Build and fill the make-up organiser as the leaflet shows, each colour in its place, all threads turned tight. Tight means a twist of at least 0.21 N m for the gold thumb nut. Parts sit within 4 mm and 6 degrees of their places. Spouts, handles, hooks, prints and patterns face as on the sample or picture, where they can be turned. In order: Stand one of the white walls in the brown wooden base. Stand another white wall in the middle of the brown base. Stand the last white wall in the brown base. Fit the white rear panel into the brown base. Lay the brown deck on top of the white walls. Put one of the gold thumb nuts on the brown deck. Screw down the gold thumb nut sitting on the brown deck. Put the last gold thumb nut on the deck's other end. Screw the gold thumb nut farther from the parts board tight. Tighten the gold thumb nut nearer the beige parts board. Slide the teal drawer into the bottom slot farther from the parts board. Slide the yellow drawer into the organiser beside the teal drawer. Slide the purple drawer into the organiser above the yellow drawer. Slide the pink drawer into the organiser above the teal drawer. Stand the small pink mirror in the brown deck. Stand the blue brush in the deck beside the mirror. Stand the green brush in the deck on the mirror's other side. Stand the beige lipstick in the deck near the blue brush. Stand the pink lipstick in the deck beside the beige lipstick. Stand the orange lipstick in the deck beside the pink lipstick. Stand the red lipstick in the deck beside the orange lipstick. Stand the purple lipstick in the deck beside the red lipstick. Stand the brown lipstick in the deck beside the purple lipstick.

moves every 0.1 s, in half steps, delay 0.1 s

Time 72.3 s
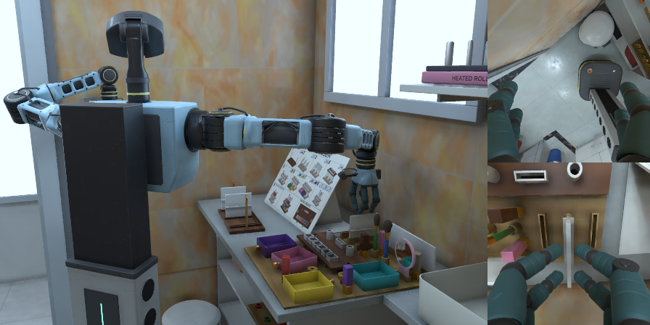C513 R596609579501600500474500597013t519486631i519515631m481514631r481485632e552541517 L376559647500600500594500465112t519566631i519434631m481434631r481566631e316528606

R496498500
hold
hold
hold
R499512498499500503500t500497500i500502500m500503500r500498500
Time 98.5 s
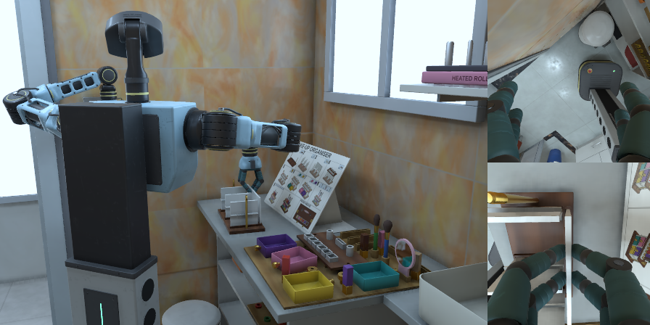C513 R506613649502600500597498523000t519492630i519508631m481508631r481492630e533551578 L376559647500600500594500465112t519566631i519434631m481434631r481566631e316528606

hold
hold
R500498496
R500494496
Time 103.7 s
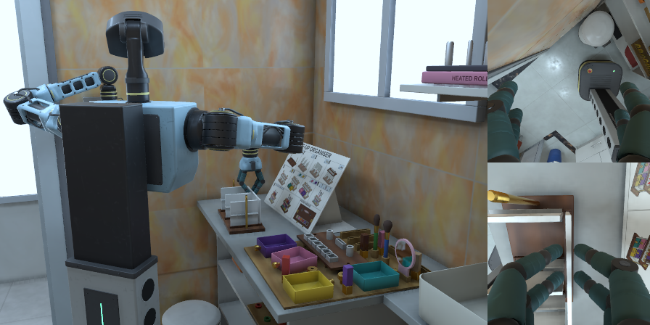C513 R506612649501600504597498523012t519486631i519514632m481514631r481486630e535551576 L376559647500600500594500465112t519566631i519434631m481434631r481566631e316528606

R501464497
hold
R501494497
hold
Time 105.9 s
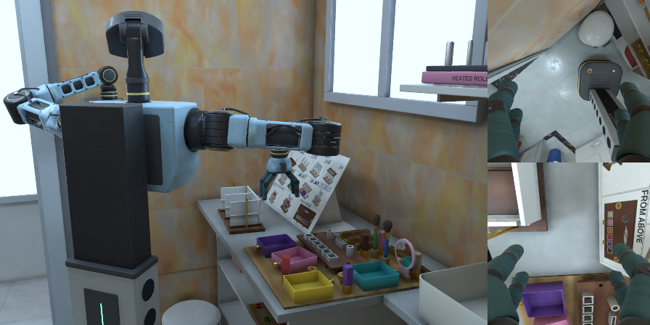C513 R532606606501600505597498523102t519441631i519559631m481559631r481441631e554545530 L376559647500600500594500465112t519566631i519434631m481434631r481566631e316528606

R587526364496498500500
R585526366496498500500
R585528366496498500500
R583528369496496500500e455470403
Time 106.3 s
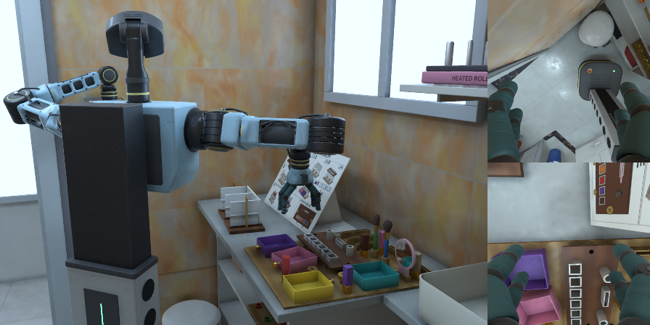C513 R547611583500600503597499525102t519441631i519559631m481559631r481441631e550539507 L376559647500600500594500465112t519566631i519434631m481434631r481566631e316528606

R576526381
R565526397
R549524424
R532520449
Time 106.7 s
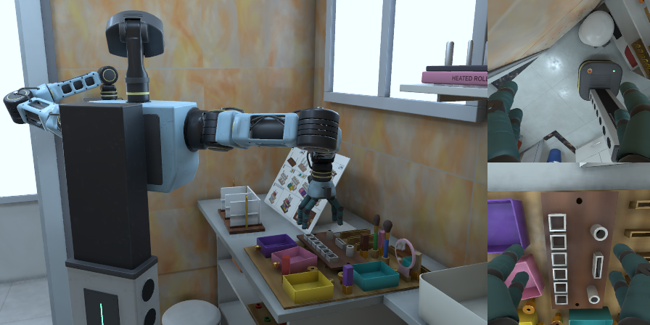C513 R560615563500600502596500526102t519441631i519559631m481559631r481441631e542534492 L376559647500600500594500465112t519566631i519434631m481434631r481566631e316528606

R516512473
hold
hold
hold
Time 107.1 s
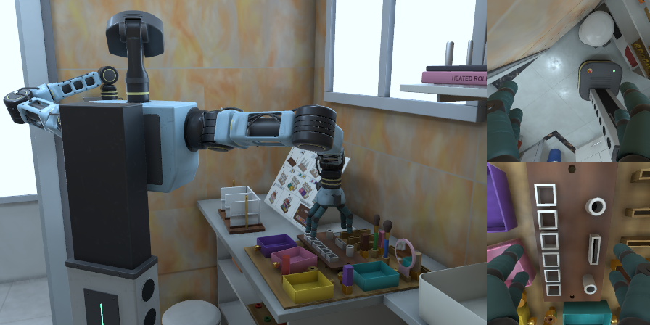C513 R564618556500600501596500526102t519441631i519559631m481559631r481441631e540532490 L376559647500600500594500465112t519566631i519434631m481434631r481566631e316528606

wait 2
R497500499
R496498500
hold
R497498499
hold
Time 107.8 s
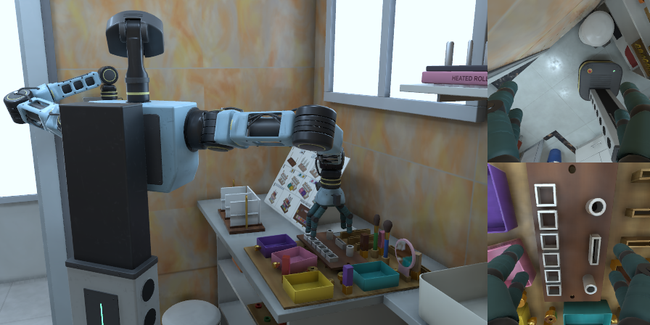C513 R564618557500600501596500526102t519441631i519559631m481559631r481441631e540532490 L376559647500600500594500465112t519566631i519434631m481434631r481566631e316528606

hold
R502520496497500499500
R505538497497498499500
R505550497
R502550496
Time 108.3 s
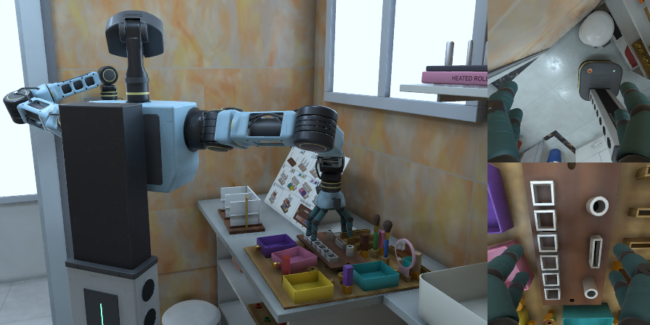C513 R565622556500600500596500527102t519441631i519559631m481559631r481441631e541533491 L376559647500600500594500465112t519566631i519434631m481434631r481566631e316528606

R501540497
R498530497
R499516498
hold
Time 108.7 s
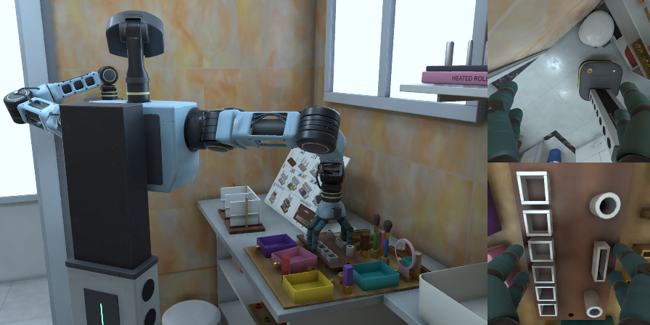C513 R565629556500600500596500527102t519441631i519559631m481559631r481441631e543534494 L376559647500600500594500465112t519566631i519434631m481434631r481566631e316528606

hold
hold
Rt500505500i500496500m500496500r500505500
hold
Rt500505500i500496500m500496500r500505500
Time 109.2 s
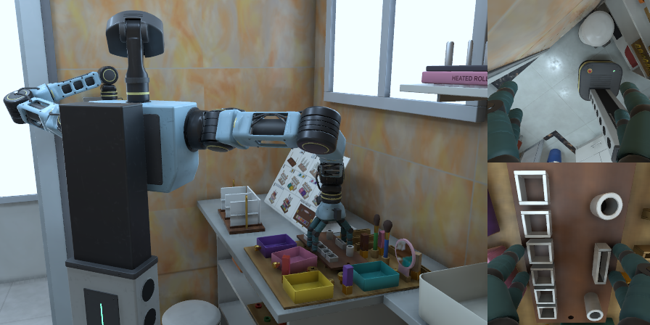C513 R565629556500600500596500527097t519444631i519557631m481557631r481443631e544534495 L376559647500600500594500465112t519566631i519434631m481434631r481566631e316528606

Rt500505500i500496500m500496500r500505500
Rt500505500i500496500m500496500r500505500
Rt500505500i500496500m500496500r500505500
Rt500499500i500501500m500500499r500501500
Rt500510501i500484501m500484501r500516501
Rt500522500i500466499m500466499r500533498
Rt500531497i500453493m500453494r500546492
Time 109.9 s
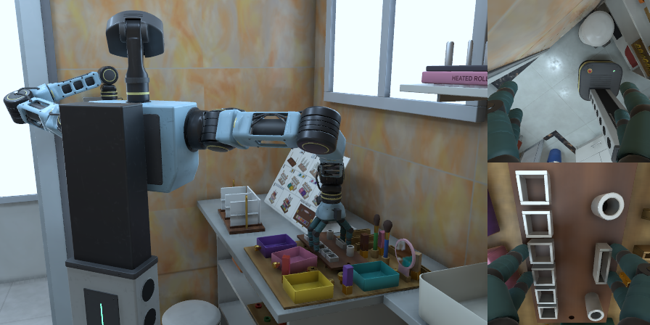C513 R565629556500600500596500527087t519449631i519552632m481552631r481450631e544534495 L376559647500600500594500465112t519566631i519434631m481434631r481566631e316528606

hold
Rr500545492
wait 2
R499496498 L499496498
R499486498e499490498 L499486498e500486500
R499470498e499474498 L499470498e500472500
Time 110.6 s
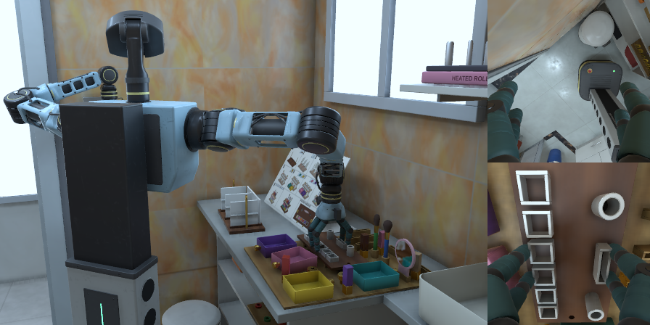C513 R565629556500600500596500527083t519452631i519551632m481550631r481451631e544534495 L376559647500600500594500465112t519566631i519434631m481434631r481566631e316528606

R499452498e498460497 L498454497e501456502
R498436497e497448495 L496440498e501446502
R499430498e497442495 L496434498e501440502
R497432499e499440498 L497436499e501438502
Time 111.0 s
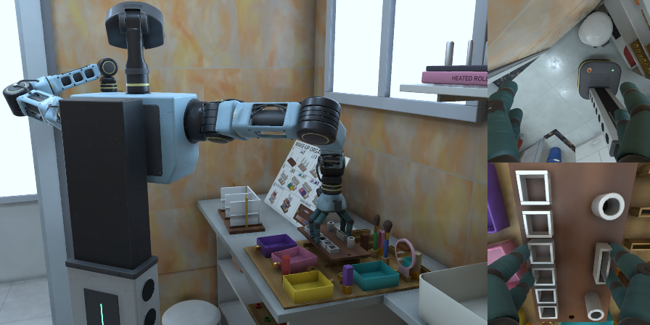C513 R565621556500600500596500527083t519452631i519551632m481550631r481451631e543529494 L376550647500600500594500465112t519566631i519434631m481434631r481566631e316522607

R498438501e500442500 L499440498e501440502
R499440498e500442500 L499442498e500442500
R499442498e500444500 L499444498e500444500
R499444498e500444500 L498446497e500446500
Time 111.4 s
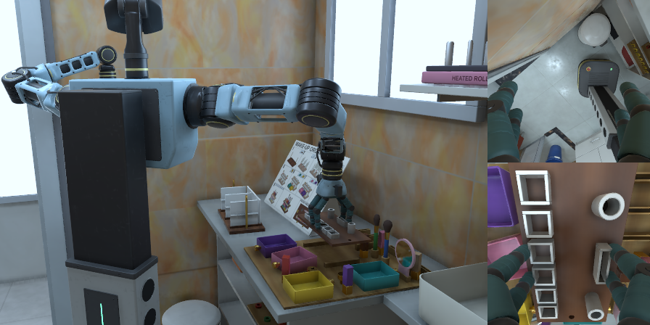C513 R565611556500600500596500527083t519452631i519551632m481550631r481451631e543519494 L376540647500600500594500465112t519566631i519434631m481434631r481566631e317512607

R499444498e500446500 L498446497e500446500
R499446498e501446502 L498448497e500446500
R499456498e503448505 L497456499e499448498
R497470499e503460505 L497470499e499462498
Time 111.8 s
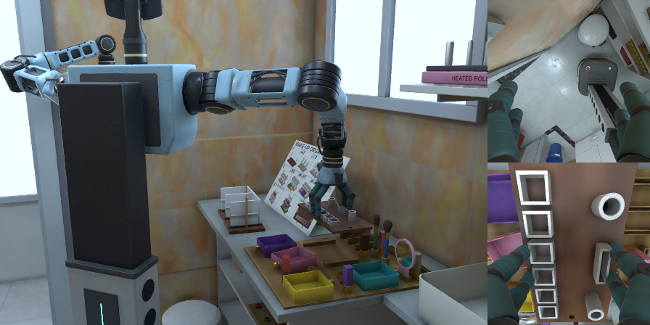C513 R565601556500600500596500527083t519452631i519551632m481550631r481451631e543509494 L376531647500600500594500465112t519566631i519434631m481434631r481566631e316502607

hold
hold
hold
hold
R490494506
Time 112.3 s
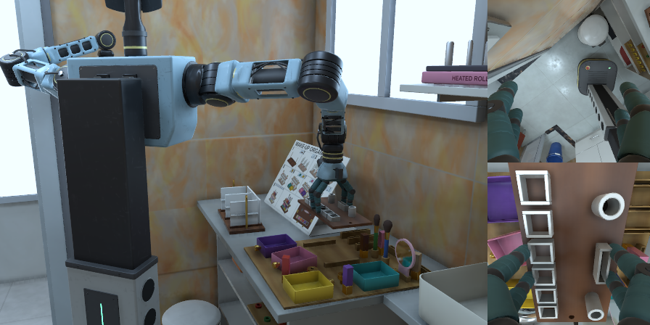C513 R565599556500600500596500527083t519452631i519551632m481551631r481451631e544504494 L376528647500600500594500465112t519566631i519434631m481434631r481566631e316498606

R478492518
R457488544
R436486567
R413484591
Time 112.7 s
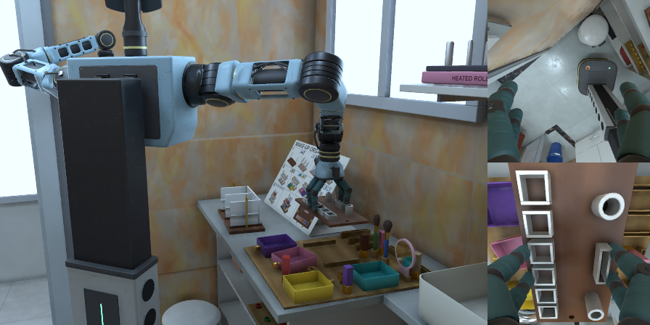C513 R562598559500600500596500527083t519452631i519551632m481551631r481451631e544505496 L376528647500600500594500465112t519566631i519434631m481434631r481566631e316498606

R398484605
R392484613
R390484614 L498500497
R391486616500502500500e527540620
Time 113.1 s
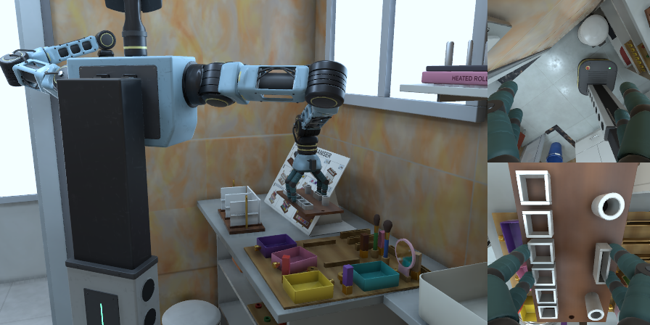C513 R547596576500600499596500527083t519452631i519551632m481551631r481451631e550510507 L376528647500600500594500465112t519566631i519434631m481434631r481566631e316498606

R390486617
R391486616502504499500
R391486616
R392488618
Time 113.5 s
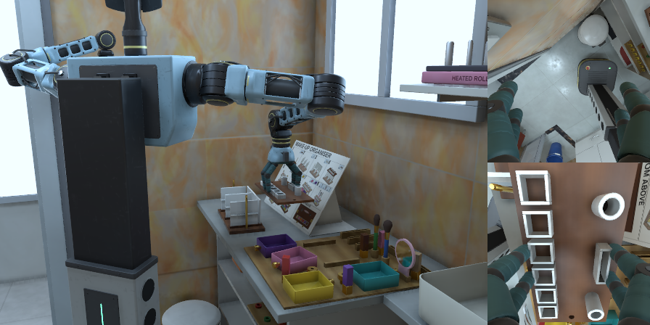C513 R529594597501600499597500526083t519452631i519551632m481551631r481451631e553517529 L376528647500600500594500465112t519566631i519434631m481434631r481566631e316498606

R391490619503502501500
R391492619
R393494615501502502500e437520637
R404504603e432514621
